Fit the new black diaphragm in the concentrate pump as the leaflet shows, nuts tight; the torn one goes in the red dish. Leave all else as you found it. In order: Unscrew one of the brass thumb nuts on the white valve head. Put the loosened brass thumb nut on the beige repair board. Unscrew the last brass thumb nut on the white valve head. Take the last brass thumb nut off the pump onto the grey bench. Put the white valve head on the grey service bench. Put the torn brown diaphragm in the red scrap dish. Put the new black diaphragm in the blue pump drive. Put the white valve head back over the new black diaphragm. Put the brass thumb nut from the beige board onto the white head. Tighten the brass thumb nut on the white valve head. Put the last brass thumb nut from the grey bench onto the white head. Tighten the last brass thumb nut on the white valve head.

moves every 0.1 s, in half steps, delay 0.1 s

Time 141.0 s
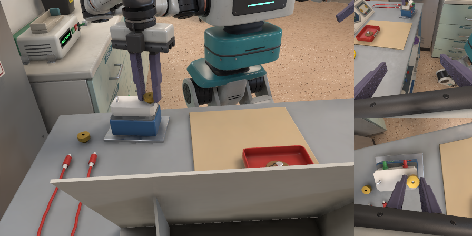C534 R477594407500600500591500458029e440552468 L612572449419556481472491596128e683575523

R500500500500598500500
R500500500500598500500e499494504
R500500500500596500500
R500500500500596500500
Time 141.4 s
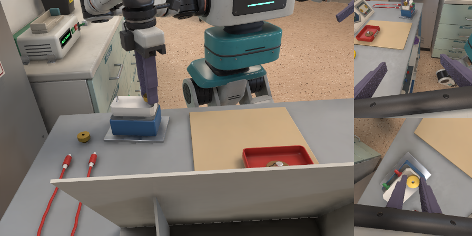C534 R477594407500600500538500408029e440551468 L612572449419556481472491596128e683575523

R500500500500596500500
R500500500500598500500
R500500500500598500500
R501500498500590500500e499494504
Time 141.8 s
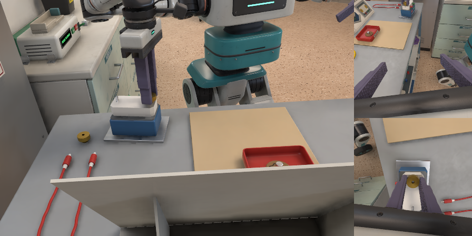C534 R477594407500600500465500406029e440551468 L612572449419556481472491596128e683575523

R501500498500576500500
R501500498500566500500
R501500498500564500500
R501500498498566499500
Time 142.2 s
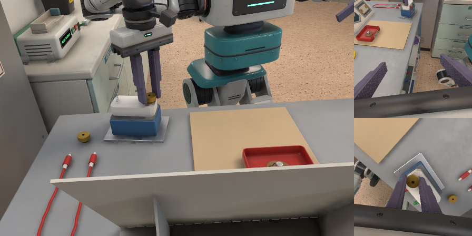C534 R477594407500600500418500443029e440551468 L612572449419556481472491596128e683575523

R501500498498566499500
R501500498500550500500
R501500498500522500500
hold
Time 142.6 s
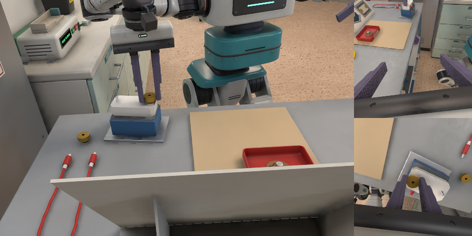C534 R477594407500600500401500485029e440551468 L612572449419556481472491596128e683575523

hold
R501500498500500500519
hold
hold
hold
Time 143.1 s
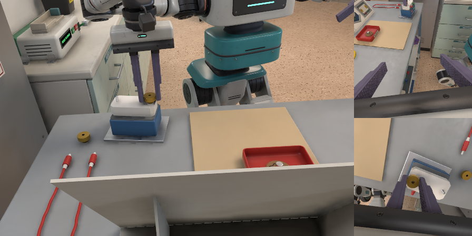C534 R477594407500600500401500488039e440551468 L612572449419556481472491596128e683575523

hold
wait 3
R499472502500484500500
R492446499500464500500
R463448492500450500500
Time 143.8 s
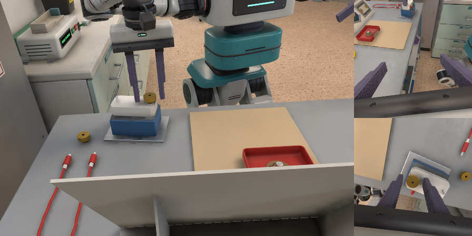C534 R477592407500600500402500483048e440550467 L612572449419556481472491596128e683575523

R431466486500440500503
R411484483500438500500e492496512
R403496481499442502500e492496512
R401500480499442502500
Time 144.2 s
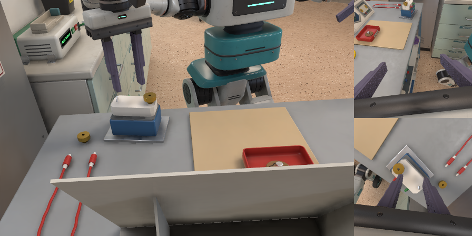C534 R463584404501600500418501443048e440548468 L612572449419556481472491596128e683575523

R403504481500442500500
R407514482499438502500
R415532482499434502500
R445562488499434502500
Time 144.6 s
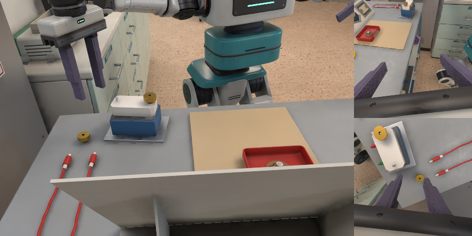C534 R442585400501600500451501413051e440548468 L612572449419556481472491596128e683575523

R475584494499438502500
R492576497499452502500
R498554499497468501500
R500528500498484499500
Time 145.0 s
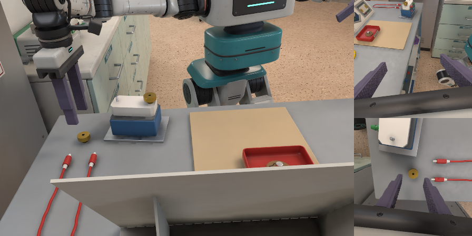C534 R434600399500600501494501400051e437553470 L612572449419556481472491596128e683575523

R500508500500496500500
R503500499
hold
R500502500500500500493
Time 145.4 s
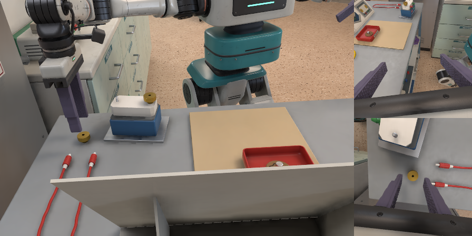C534 R435604399500600500501500400051e436555471 L612572449419556481472491596128e683575523

R500518500
R502534501
R502538501
R500534500
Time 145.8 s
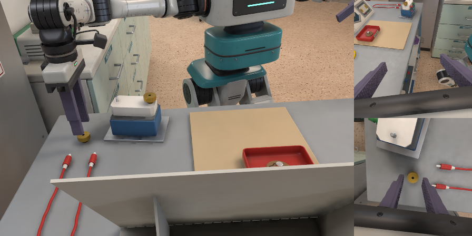C534 R435608399500600500501500400044e436556472 L612572449419556481472491596128e683575523

R500530500
R500524500
R500514500
hold
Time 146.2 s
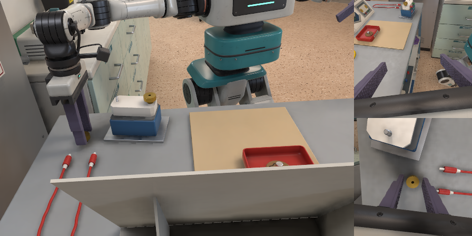C534 R435614399500600500501500400044e435558473 L612572449419556481472491596128e683575523

hold
R500500500498500499477
hold
R500500500500500500500
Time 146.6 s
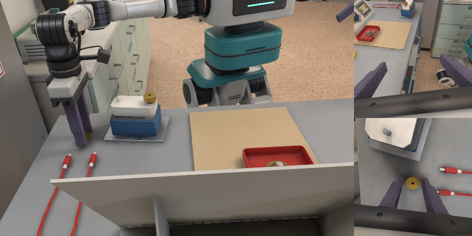C534 R435615399500600500501500400044e435558473 L612572449419556481472491596128e683575523

hold
hold
hold
R500496500500496500500
R500470500500476500500
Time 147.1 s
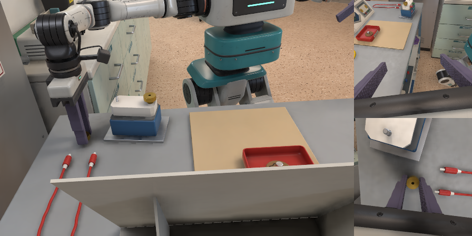C534 R435615399500600500501500400028e435558473 L612572449419556481472491596128e683575523

R500440500500454500490
R500416500500434500500e513470485
R501402498502422501500e521460480
R502396501501418503500e525458477
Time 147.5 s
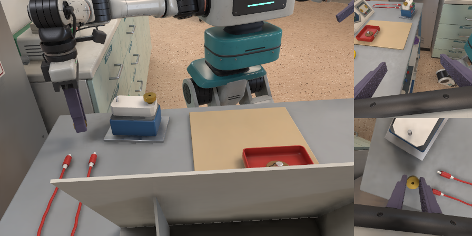C534 R435603399501600499534499406028e436555472 L612572449419556481472491596128e683575523

R511406506499416502500
R541440522500414500500
R572476537502414501500e485500520
R587494543502416501500e480500529
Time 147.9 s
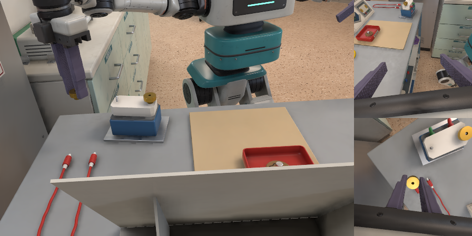C534 R439584401500600499584499445028e439548469 L612572449419556481472491596128e683575523

R587502543503420499500e484504524
R560520530503434499500e488508517
R528536516503452499500
R509526505501474496500
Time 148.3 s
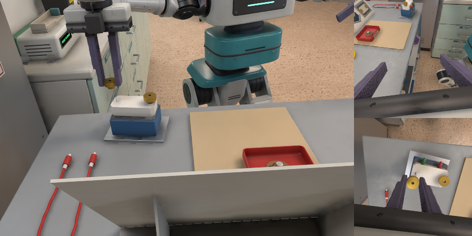C534 R456585409499600499600501502028e436549474 L612572449419556481472491596128e683575523

hold
R502500501
hold
R500502500
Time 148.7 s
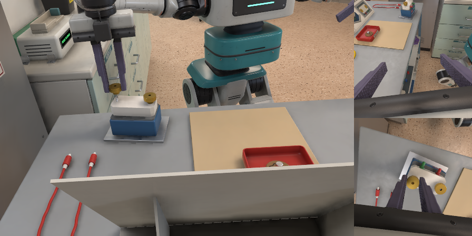C534 R457588410500600500599500513028e435550475 L612572449419556481472491596128e683575523

R499508502
R499514504
R499512502
R500508500
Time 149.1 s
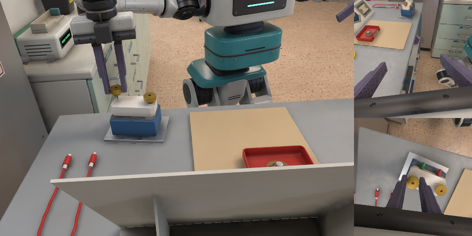C534 R457590410500600500599500513028e434551476 L612572449419556481472491596128e683575523

R500506500
R500508500
hold
hold
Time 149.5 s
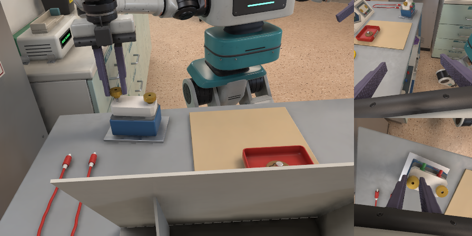C534 R457591410500600500599500513028e434552476 L612572449419556481472491596128e683575523

hold
R500506500
R500510500
R500510500
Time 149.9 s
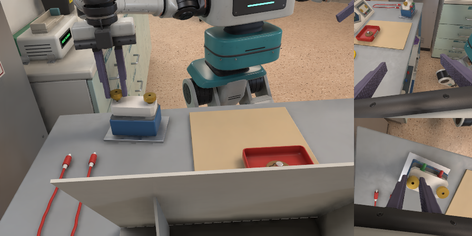C534 R457593410500600500599500513028e434552476 L612572449419556481472491596128e683575523

R502508501500506500500
R502506501500544500500
R502506501501586498500
R504504499501604498500
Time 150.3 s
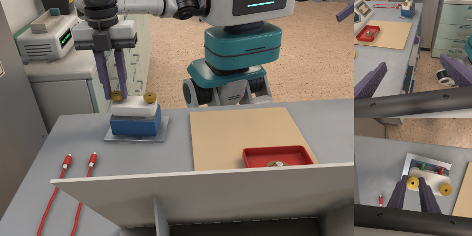C534 R457593410500600499599500489027e433553476 L612572449419556481472491596128e683575523

R504504499501606498500
R504504499501606498500
R504504499501608498500e499496502
R503504499501608498500
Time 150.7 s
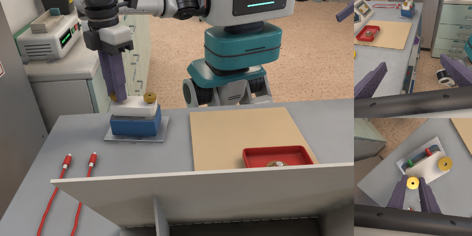C534 R457593410500600500561500420027e434553476 L612572449419556481472491596128e683575523

R503504499501608498500
R503504499501608498500
R503504499501606498500
R503504499500606500500
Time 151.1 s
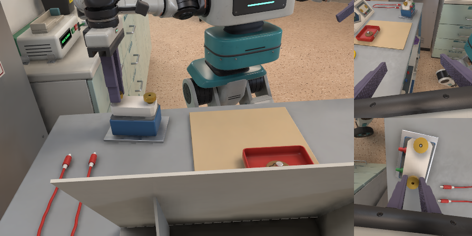C534 R457594410500600500483500401027e434553476 L612572449419556481472491596128e683575523

R503504499500608500500e498498506
R503504499498608499500
R503504499498608499500
R503504499498608499500
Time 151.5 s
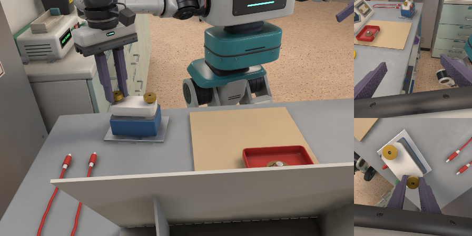C534 R457594409500600500416500445027e434552476 L612572449419556481472491596128e683575523

R503504499500606500500
R501504498500606500500e498498506
R501504498498608499500
R502504501500608500500
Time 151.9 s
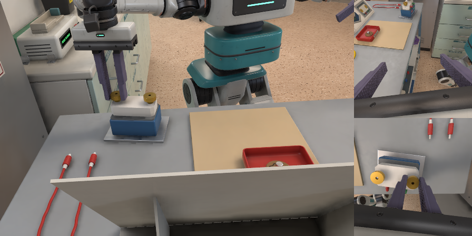C534 R456594409500600500403500523027e434552476 L612572449419556481472491596128e683575523

R502504501500608500500
R502504501498608499500
R502504501500606500500
R502504501500606500500e499496504
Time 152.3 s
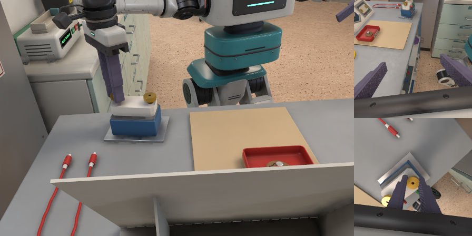C534 R456594409500600500451500587027e434553476 L612572449419556481472491596128e683575523

R502504501500608500500
R502504501500608500500
R502504501500608500500
R502504501500608500500
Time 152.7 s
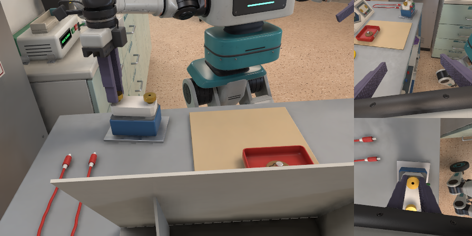C534 R456594410500600500530500595027e434552476 L612572449419556481472491596128e683575523

R502504501500600500500
R502504501500562500500
hold
hold
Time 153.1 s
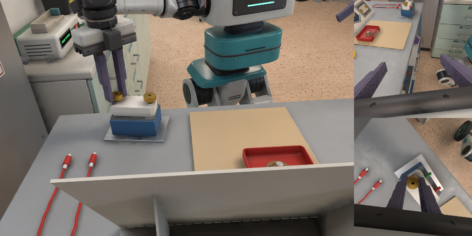C534 R456594410500600500577500563027e433553476 L612572449419556481472491596128e683575523

hold
R503504499500500500514
R503504499500500500509
hold
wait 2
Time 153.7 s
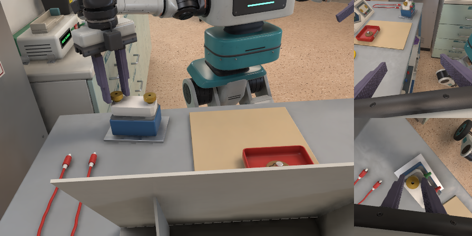C534 R457594410500600500577500563041e433553476 L612572449419556481472491596128e683575523

hold
R498500499500476500500
R500500500500434500500e499494504
R500500500500404500500
